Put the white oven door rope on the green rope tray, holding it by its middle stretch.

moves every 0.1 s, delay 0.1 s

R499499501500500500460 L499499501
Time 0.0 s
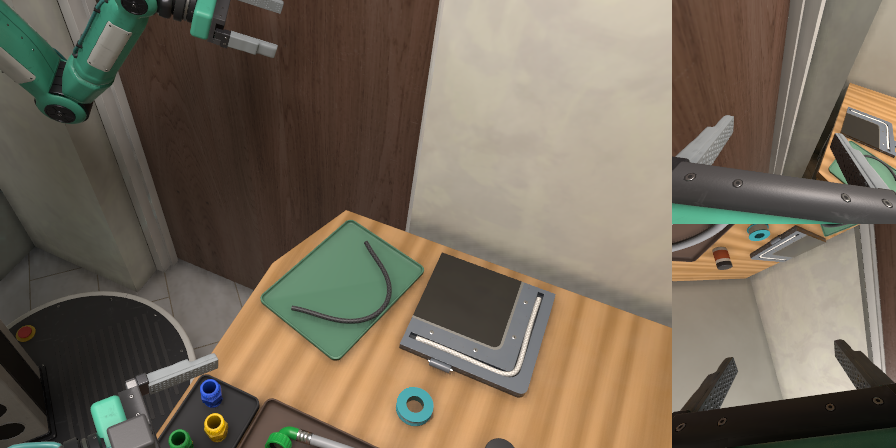C550 R475652315587513548453495588110e340670310 L479639469594534498496503400110e369690494

R501500502498499500460
R505502505495497500460
R513506509490493500460 L498499500
R521510513484490500475
R526512516480487499500
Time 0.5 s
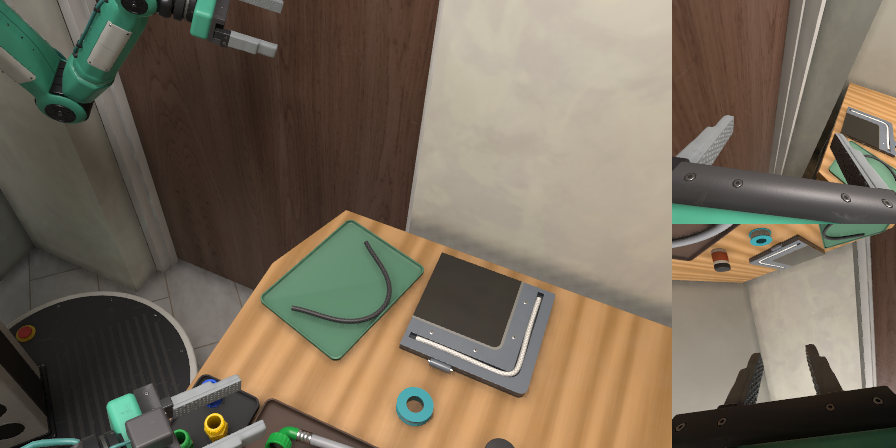C550 R480654318583519552447504584044e344670306 L479639469594534498496503400110e369690494

R527514517478486499500
R527514517478486500500
R527513516478486500500
R528513516477486500500
R528514516477486500500
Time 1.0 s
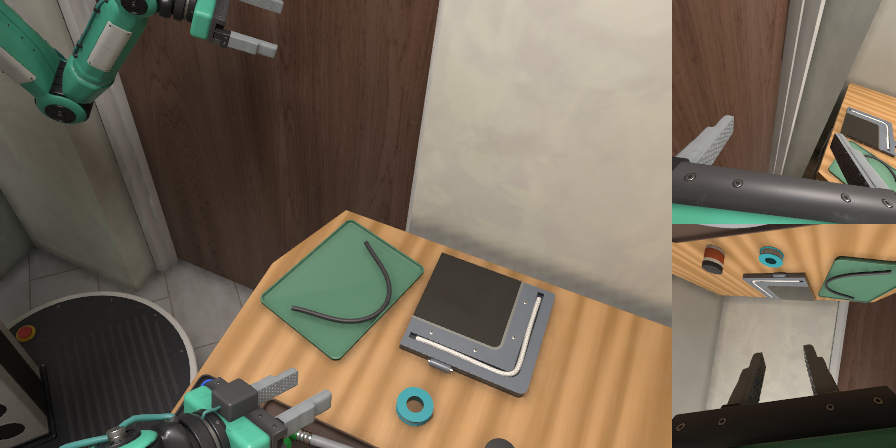C550 R495662326569541560428535560044e365664287 L479639469594534498496503400110e369690494

R528514516478486500500
R528514515478486500500
R528513515478486500500
R528513515478486500500
R528513515478486499500
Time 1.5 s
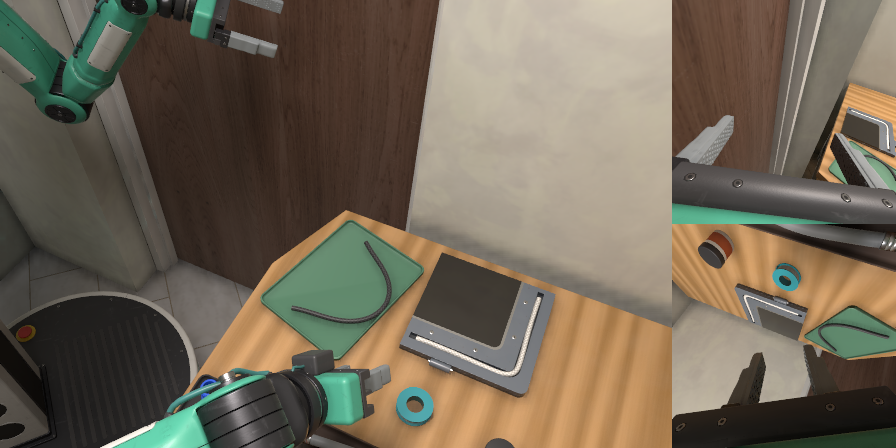C550 R512671335553566554416551520044e393650273 L479639469594534498496503400110e369690494

R528513515478486499500
R525511513480487499500
R521508511483489500500
R518507509485491500500e539476506
R517507508486492499500e532496513
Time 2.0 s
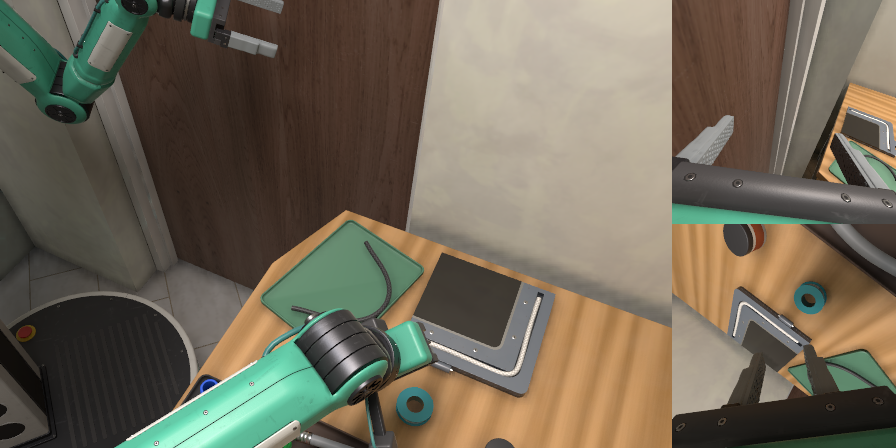C550 R526678341542583537417552481044e422629269 L479639469594534498496503400110e369690494

R517508508486491499500e528512518
R519507509486490500500
R521508511484490500500
R525510512481488499500
R529511513479486499500
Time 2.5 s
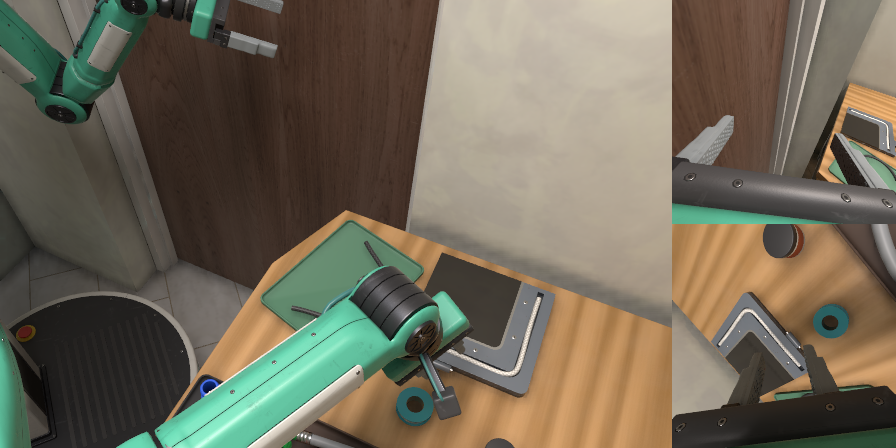C550 R537683345537591520423542453044e438634279 L479639469594534498496503400110e369690494

R531511514478486499500
R530510514477486499500
R530510513477486499500
R530509512478486499500
R529509512479487499500
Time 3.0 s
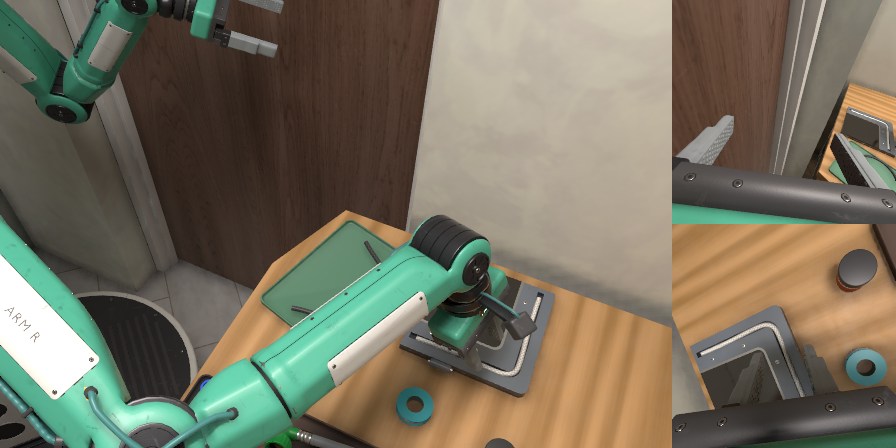C550 R554690351536593491440516422044e457643300 L479639469594534498496503400110e369690494

R524508511482489499500
R517505508487492499500
R509502504492495499500
hold
hold
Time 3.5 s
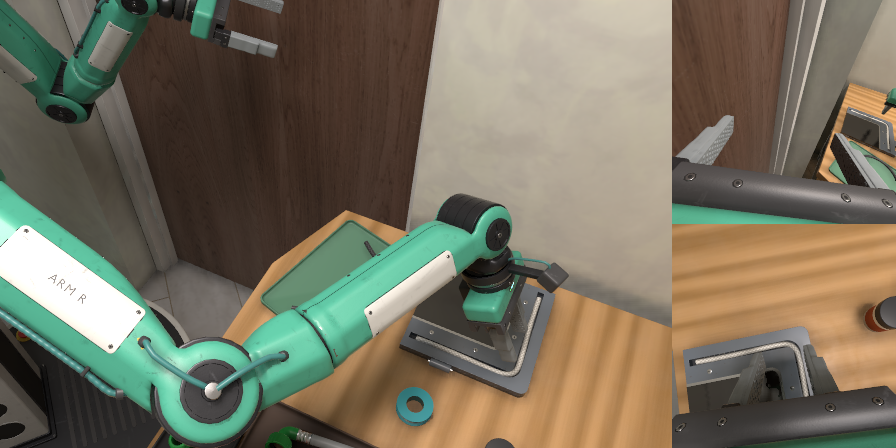C550 R565693355539588474453495412044e467643315 L479639469594534498496503400110e369690494

hold
hold
R499499501
hold
R498498501
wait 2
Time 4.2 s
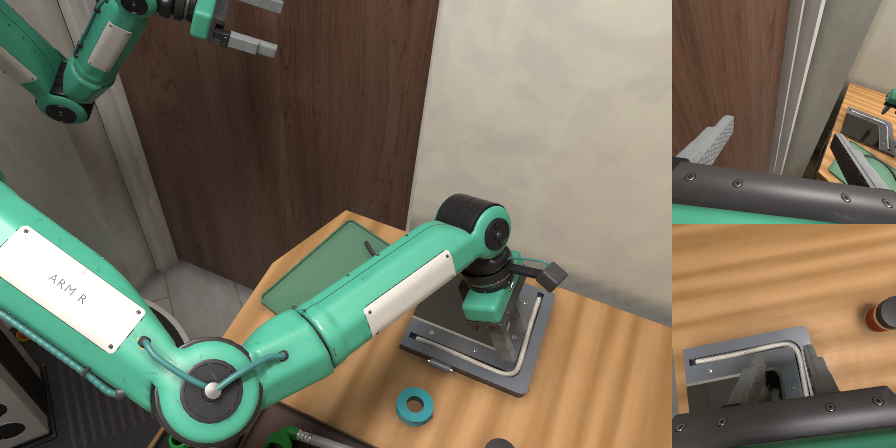C550 R565693355540588474453495412044e467643315 L479639469594534498496503400110e369690494

hold
R502506496
R506515492500499501500e500507508
R508523489
R509526488
R506519491
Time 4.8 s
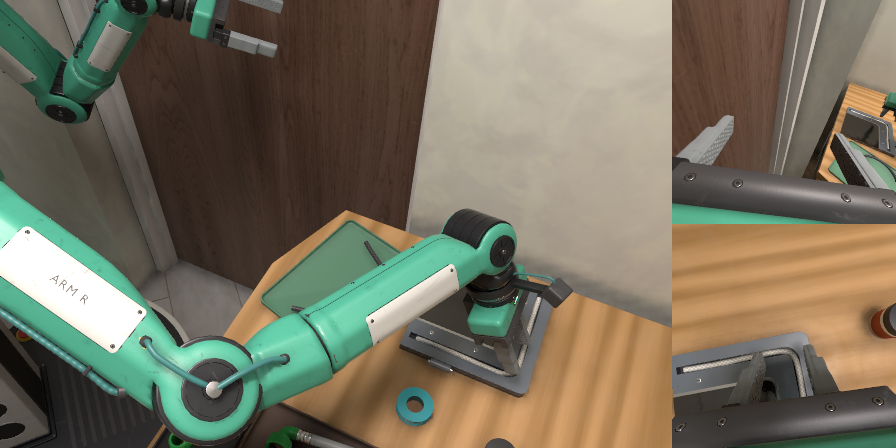C550 R567699352539589474454494411044e466645317 L479639469594534498496503400110e369690494

R502511498
R502503507
R504500512
R506501516
R505501516
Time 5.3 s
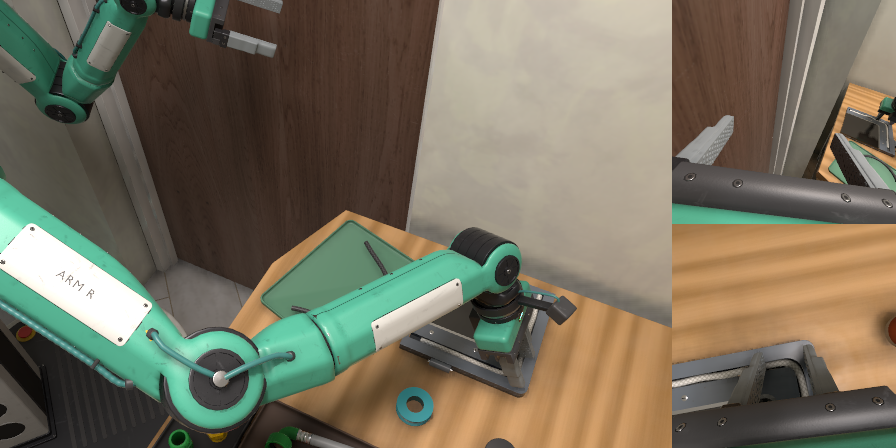C550 R570705352539588474454495411044e468646321 L478639469594534498496503400110e369690494

R502502510502499499500
R500503503505499498500
hold
R499502500501500499494
R499503500
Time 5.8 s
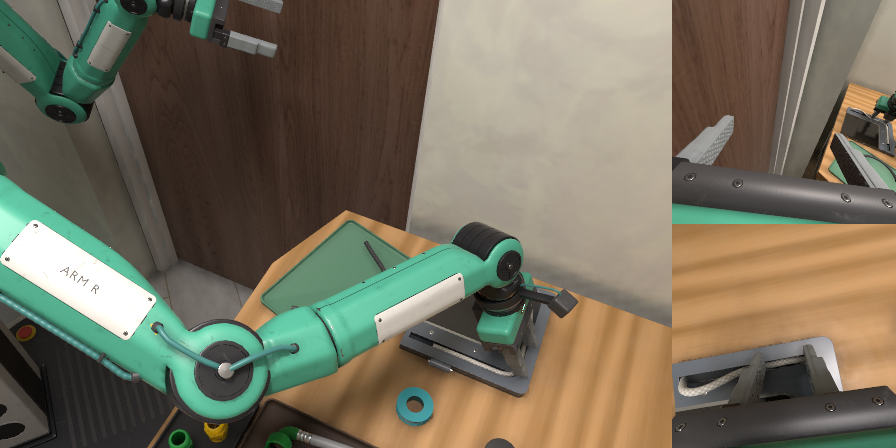C550 R572705356541589479455500411044e468647323 L478639469594534498496503400110e369690494

hold
R498503500500500501494
hold
R498503500500500501494
hold
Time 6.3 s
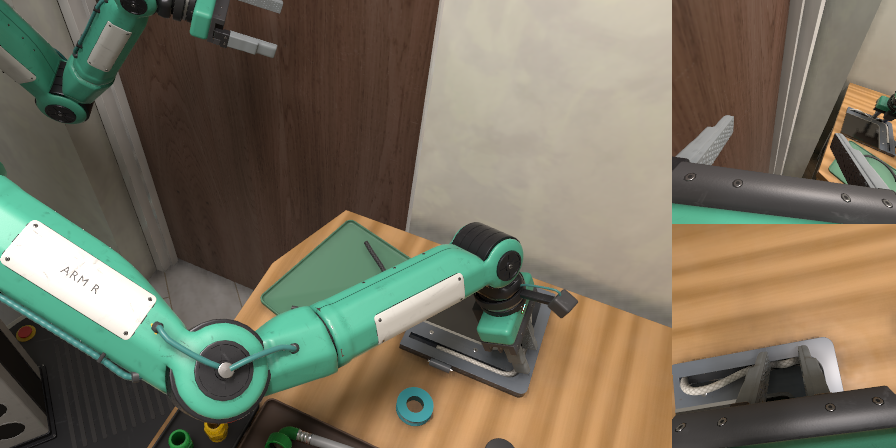C550 R572705356542588478455500411033e468647323 L478639469594534498496503400110e369690494

R498503500500500500494
hold
R498503500500501501494
hold
R498503501500500500494
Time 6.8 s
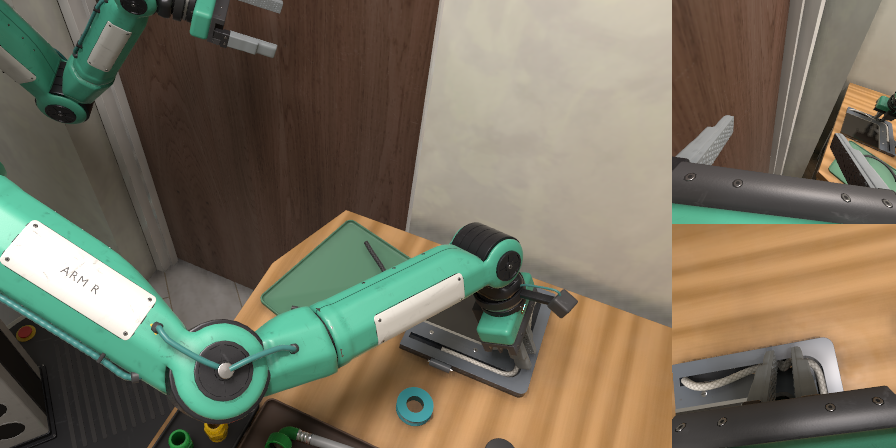C550 R572705356542588478454500411017e468647323 L478639469594534498496503400110e369690494

hold
R497503500500500501495
hold
R498503500500500501495
hold
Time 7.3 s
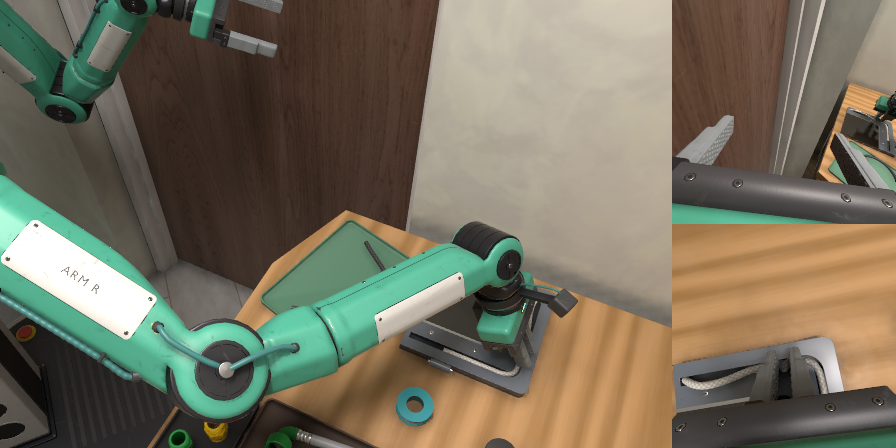C550 R572705356542588478454500411014e468647323 L479639469594534498496503400110e369690494

hold
R497498500500499500500
R497491501500497500500
R496480501500494501504
R496467503500492501500
R495458504500490500500e501489488
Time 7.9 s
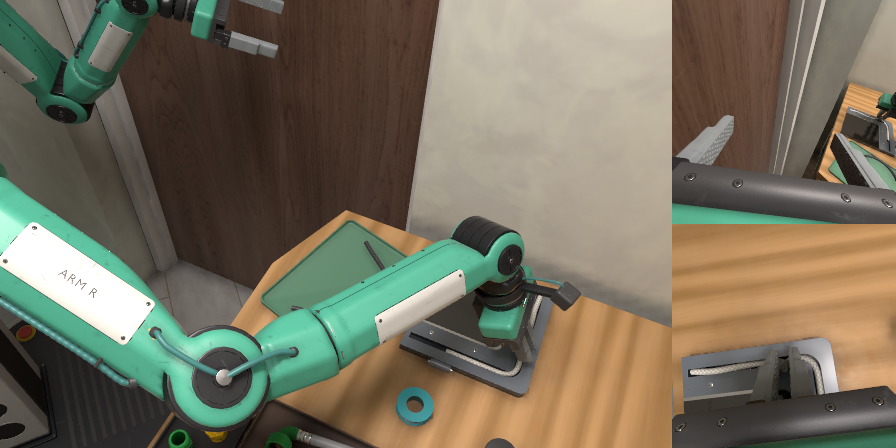C550 R571700356542589481460499408012e468645320 L479639469594534498496503400110e369690494

R495453505500489500500
R495452505501489501500
R495452505501489501500
R495457504500489500500
R496463504500491500500
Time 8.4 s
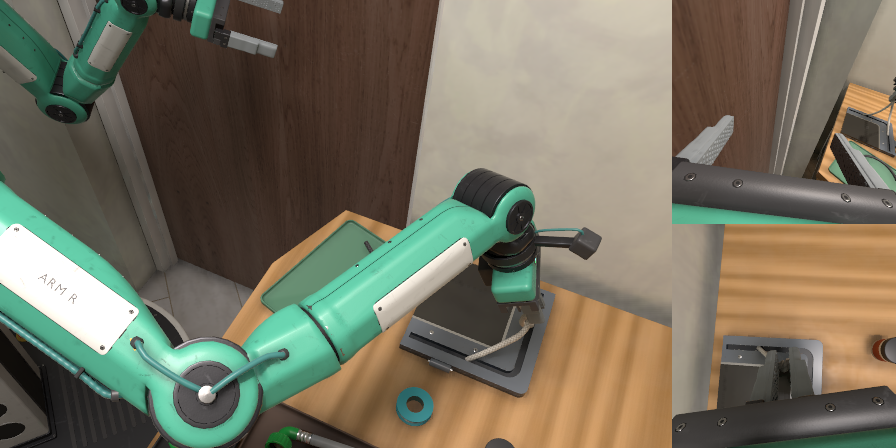C550 R569676359544589490479500402013e468637312 L479639469594534498496503400110e369690494

R497473504500493500500
R498483502500496500500
R498491501500498500500
hold
hold
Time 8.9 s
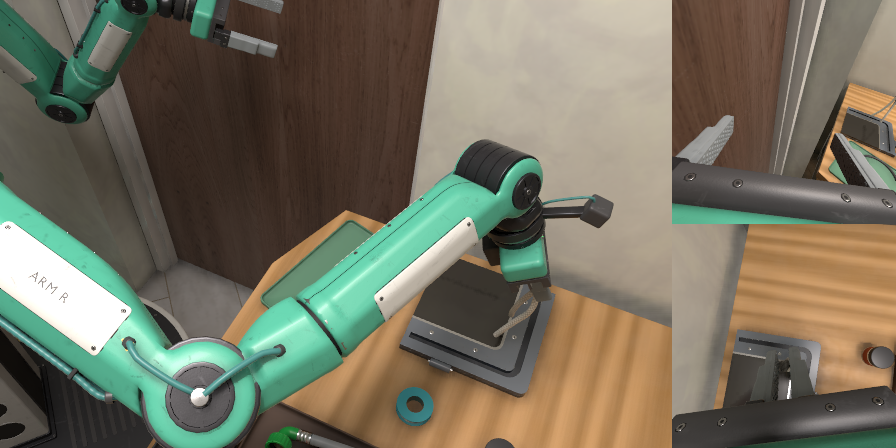C550 R568666360545589494487500401013e469632310 L479639469594534498496503400110e369690494

hold
hold
hold
hold
hold
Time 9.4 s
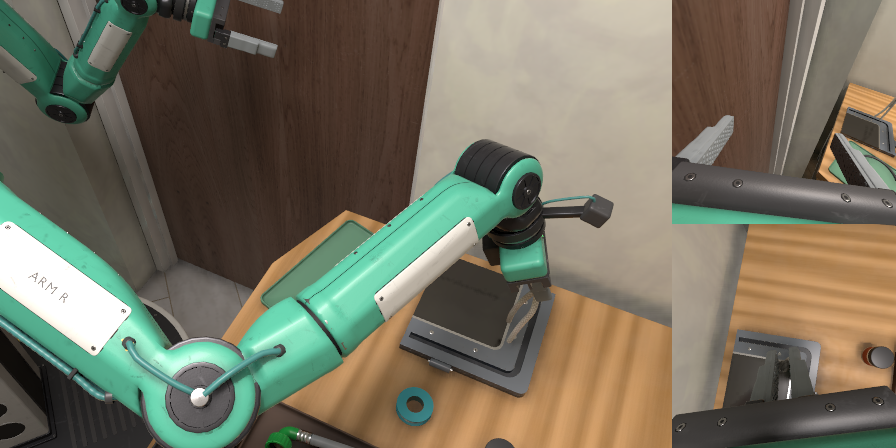C550 R568666360545589494487500401013e469632310 L479639469594534498496503400110e369690494

hold
hold
hold
hold
hold
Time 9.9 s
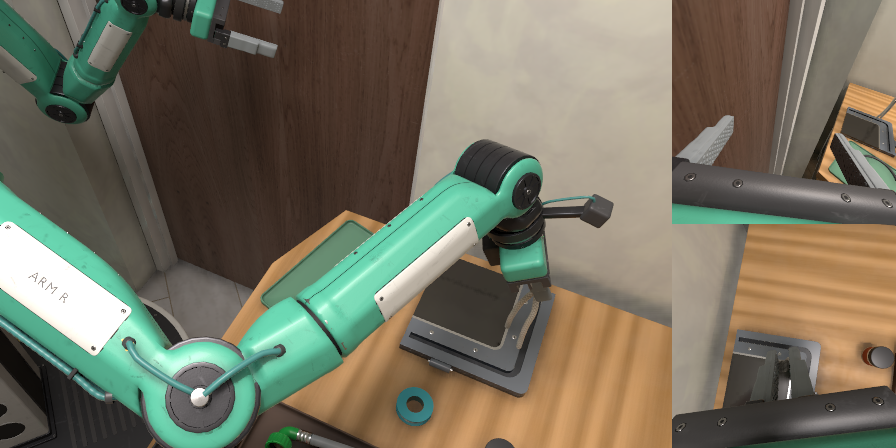C550 R568666360545589494487500401013e469632310 L479639469594534498496503400110e369690494

hold
hold
hold
hold
hold
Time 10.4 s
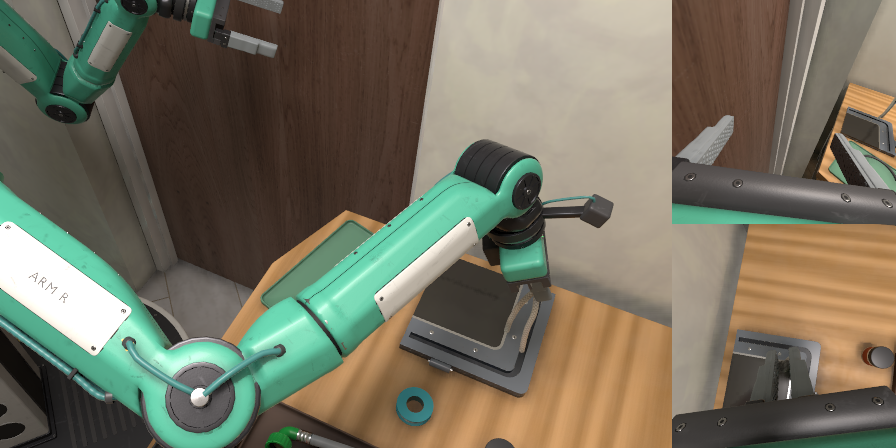C550 R568666360545589494487500401013e469632310 L479639469594534498496503400110e369690494

hold
hold
hold
hold
hold
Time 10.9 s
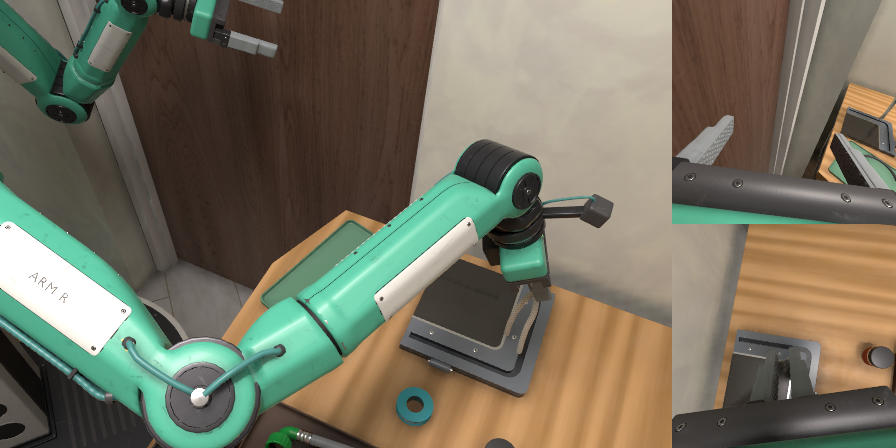C550 R568666360545589494487500401013e469632310 L479639469594534498496503400110e369690494

hold
hold
hold
hold
hold
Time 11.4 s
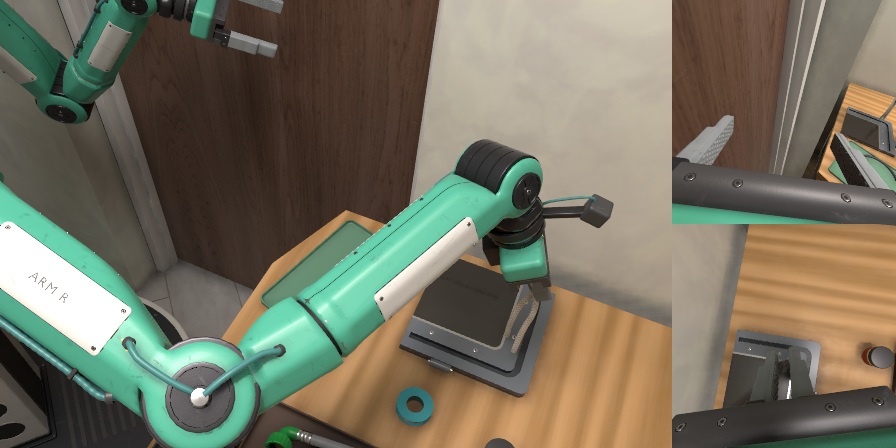C550 R568666360545589494487500401013e469632310 L479639469594534498496503400110e369690494

hold
hold
hold
hold
hold
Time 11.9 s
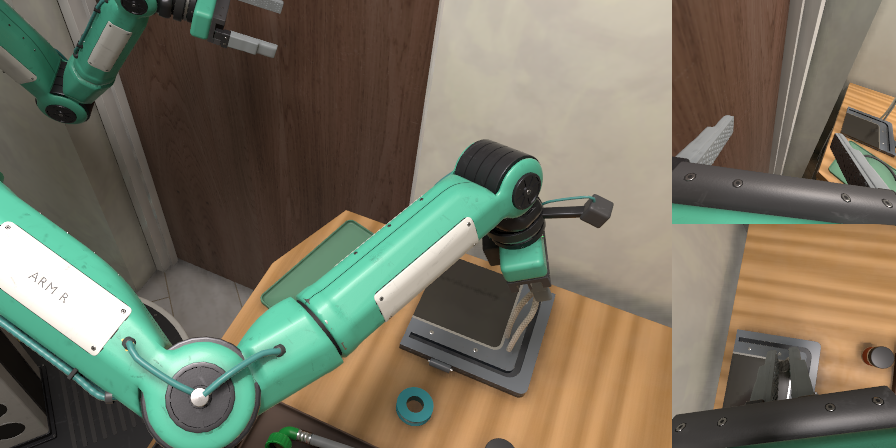C550 R568666360545589494487500401013e469632310 L479639469594534498496503400110e369690494

hold
hold
hold
hold
hold
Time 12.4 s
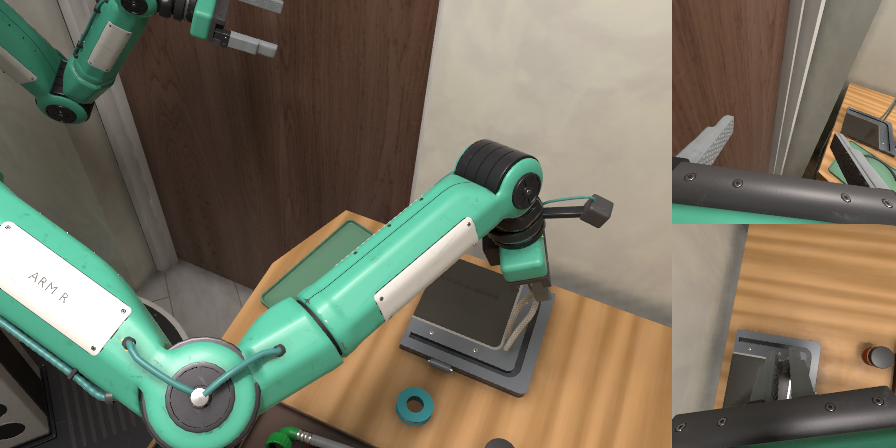C550 R568666360545589494487500401013e469632310 L479639469594534498496503400110e369690494

hold
hold
hold
hold
hold
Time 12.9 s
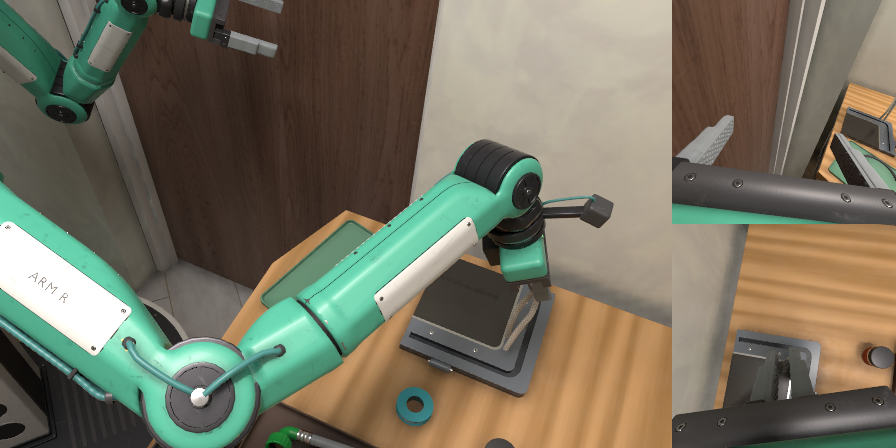C550 R568666360545589494487500401013e469632310 L479639469594534498496503400110e369690494

hold
hold
hold
hold
hold
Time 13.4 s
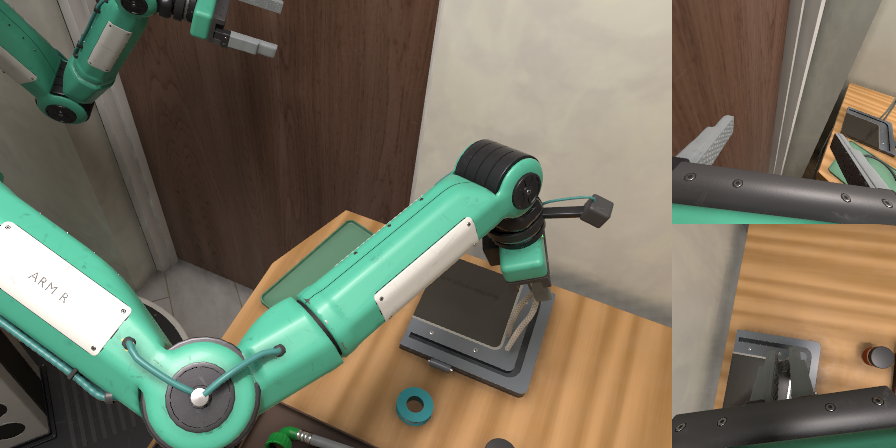C550 R568666360545589494487500401013e469632310 L479639469594534498496503400110e369690494

hold
hold
hold
R495498503500499500500
R491498506500498500500e499505502
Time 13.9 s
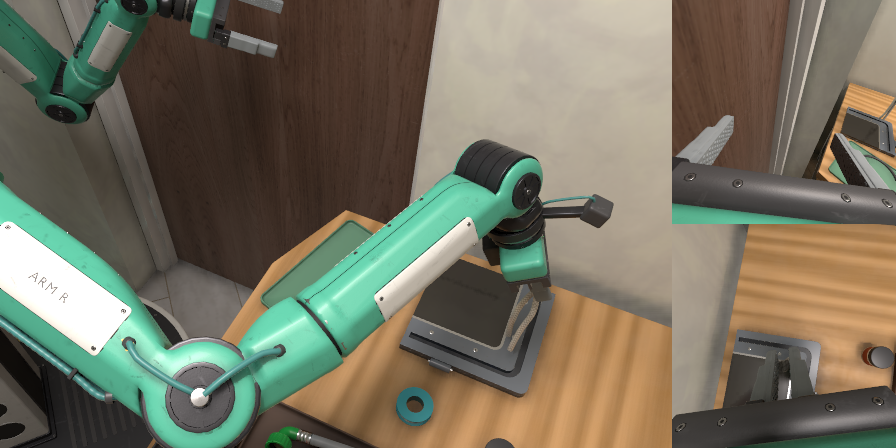C550 R568666360545589494487500401013e469632310 L479639469594534498496503400110e369690494

R484498510500497500500
R478499514500496501500
R471498519500495501500
R465498524500494501500
R459498527500493501500
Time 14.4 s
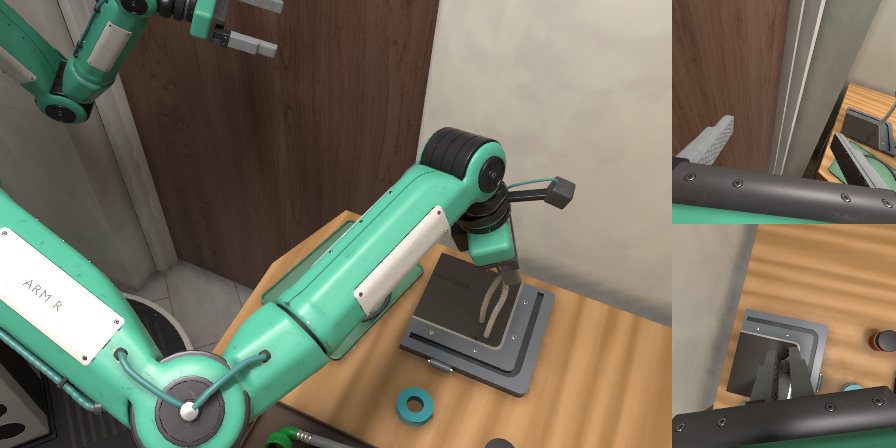C550 R558666367545589497494500400013e466634307 L479639469594534498496503400110e369690494

R456498530500492501500
R455499530500492501500
R454499531500493502500e497508501
R455501528500493502500e497509502
R456504524500494502500e497509502
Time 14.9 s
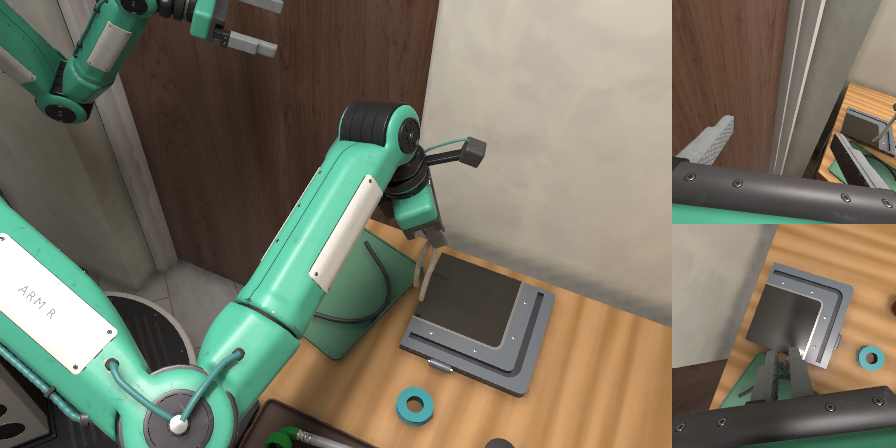C550 R535666383543590503507500400013e464636304 L479639469594534498496503400110e369690494

R458508519500495501500
R460512515500496502500
R463517509500497502500
R465521505500498502500
R467525502
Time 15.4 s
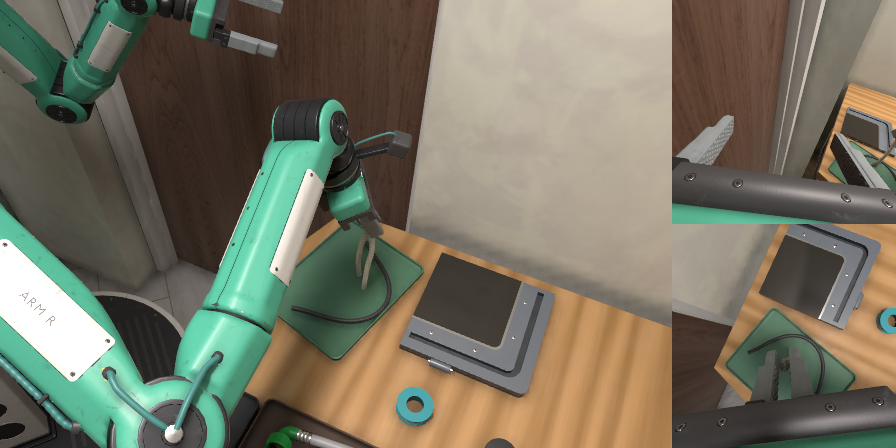C550 R514673391541591506515500401013e460640303 L479639469594534498496503400110e369690494

R470528500500500502500
R473530500
R474532500
R477532500499499501500
R480531500e488514499
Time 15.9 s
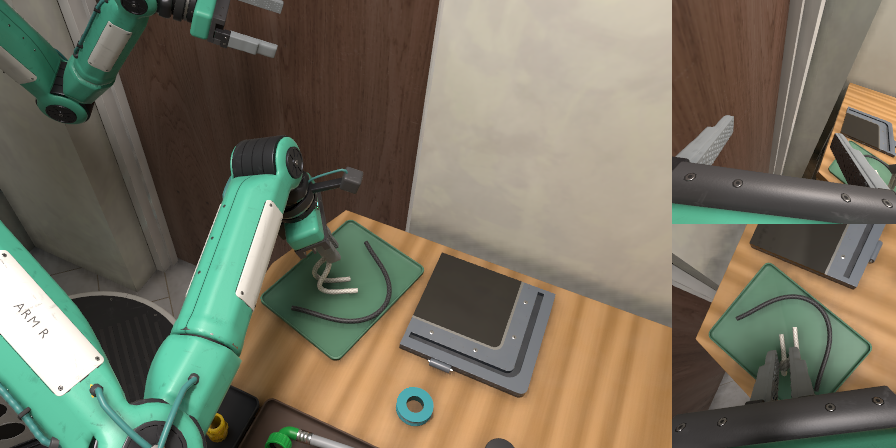C550 R499689391539592506515500401013e454645299 L479639469594534498496503400110e369690494

R484528501500500501500
R487525500
R490520500
R493515500
R496509500
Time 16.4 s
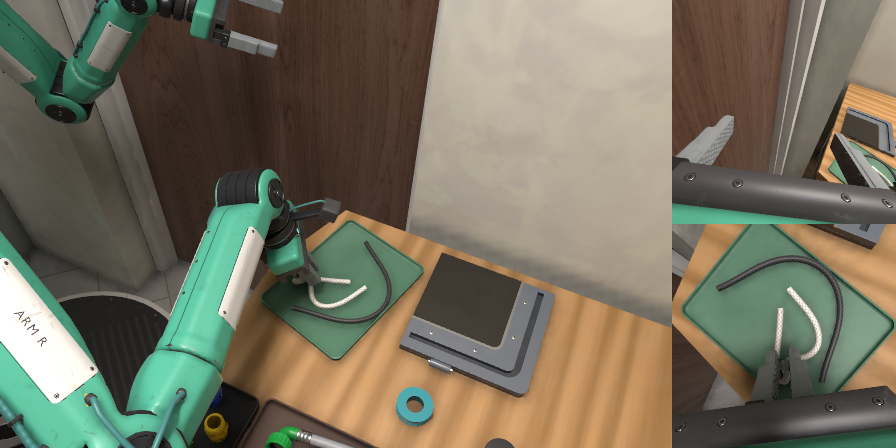C550 R492703391537593505515500401013e449651299 L479639469594534498496503400110e369690494

R497505501
hold
hold
hold
R499499500500500500517
hold
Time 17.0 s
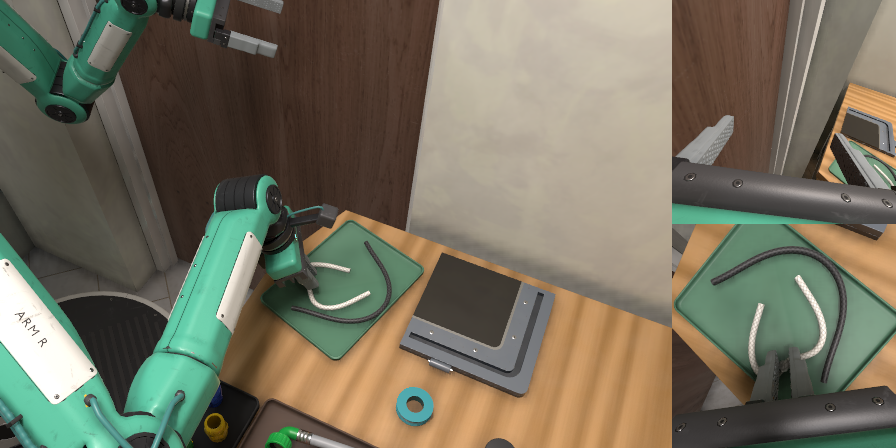C550 R492705391537593505515500401013e448652299 L479639469594534498496503400110e369690494

hold
hold
R499496501
R499492500
R497484500
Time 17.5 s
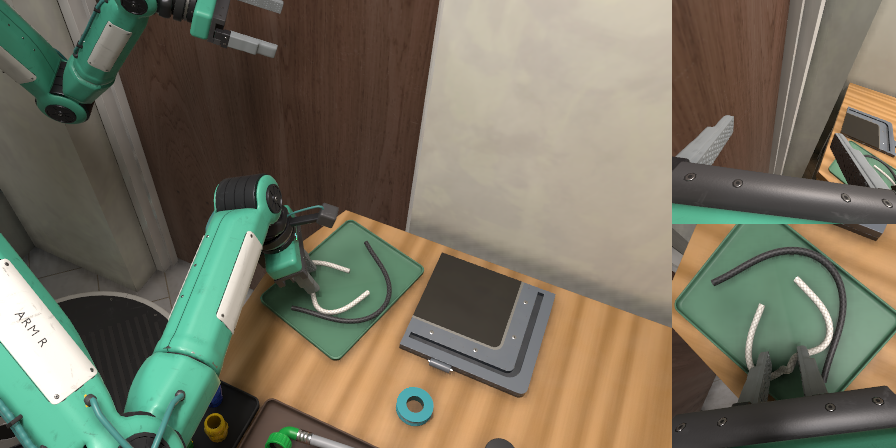C550 R492705391537593505515500401030e448651299 L479639469594534498496503400110e369690494

R495475500
R492467499500500499500
R489462499
R486461499500500499500
R486461498500500499500
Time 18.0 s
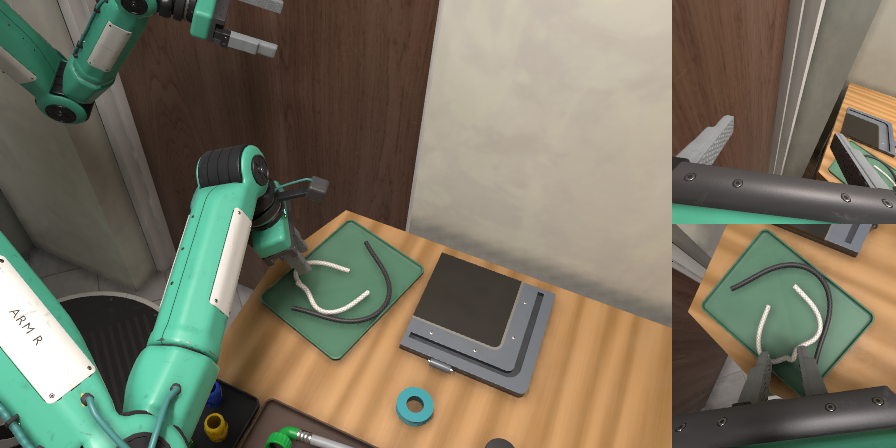C550 R488689391538592506515500401030e450647297 L479639469594534498496503400110e369690494

R488466498500500498500
R491477499
R494487500
R497494500
R499498501
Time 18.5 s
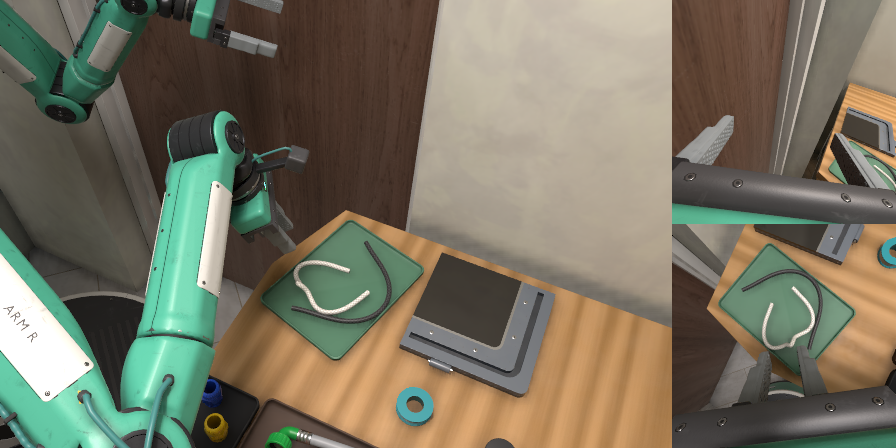C550 R484677390540592506515500401030e453643296 L479639469594534498496503400110e369690494

hold
hold
hold
hold
hold
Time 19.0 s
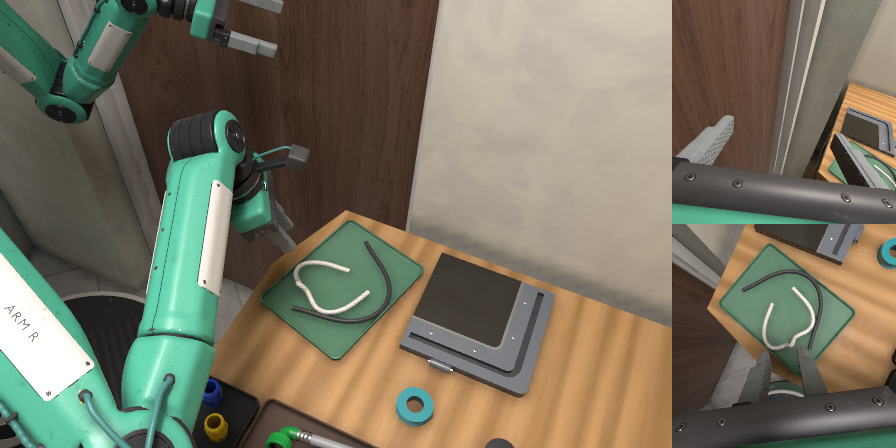C550 R484676390540592506515500401030e453643296 L479639469594534498496503400110e369690494

hold
hold
hold
hold
hold
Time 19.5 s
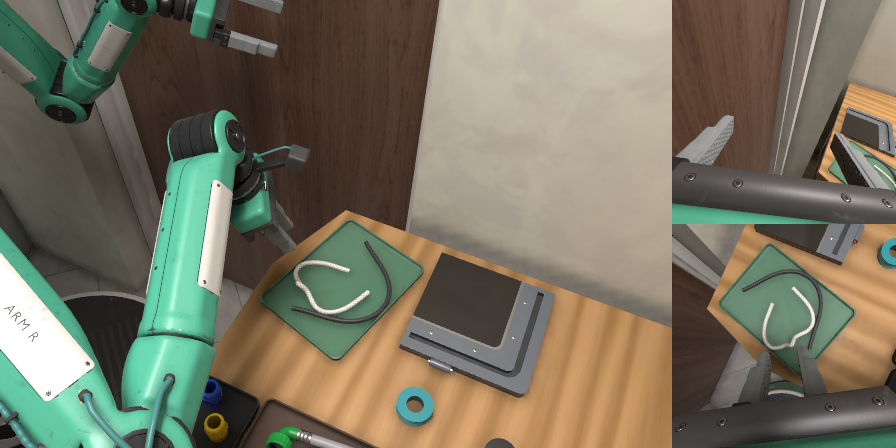C550 R484676390540592506515500401030e453643296 L479639469594534498496503400110e369690494

done
